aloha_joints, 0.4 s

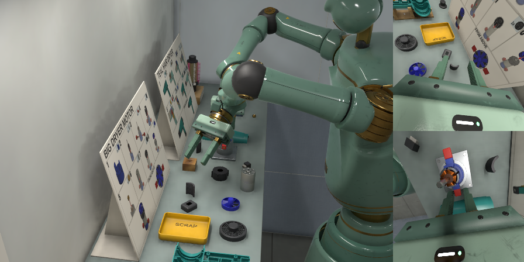R joints -64 146 62 110 -101 68 -39, 481 -118 55, 0 17 -99, 100 0 0, 24. L joints 120 7 -125 100 -150 126 106, 544 160 115, 40 69 -60, 87 -50 1, 47. Torso joints 225. Base. Camera 384 1412 851, 11 -88 -46, -99 -14 3
[2.095, 0.115, -2.179, 1.743, -2.615, 2.206, 1.850, 0.43, -1.114, 2.540, 1.085, 1.911, -1.768, 1.191, -0.678, 0.22, 0.225, 0.000, 0.000, 0.000]

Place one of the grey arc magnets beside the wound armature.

[2.062, 0.151, -2.154, 1.743, -2.613, 2.170, 1.858, 0.43, -1.063, 2.525, 1.094, 1.926, -1.729, 1.225, -0.704, 0.22, 0.225, 0.000, 0.000, 0.000]
